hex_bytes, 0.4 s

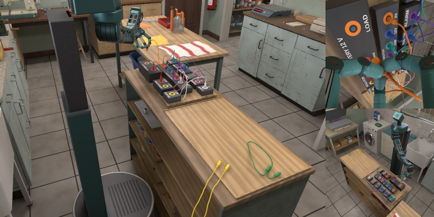R -97 636 1732, 54 84 -10, 79 -55 -27, 5, tips 0 -4 129, 12 7 137, -12 7 137. Base. Camera 1717, 1 54 84, 100 -1 0

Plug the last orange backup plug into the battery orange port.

820630A1E8F498B5C2FFF8007EC80F7F480D7F680080D800800800800
